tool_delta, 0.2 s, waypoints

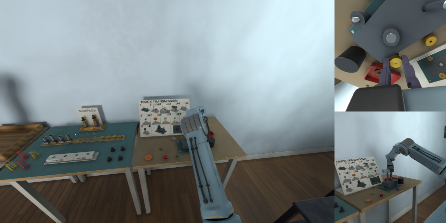R 217 611 699, 0 100 0, -94 1 33, 23. Camera 1487, 0 51 86, 100 0 0

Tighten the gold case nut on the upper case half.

R504501500500500540477
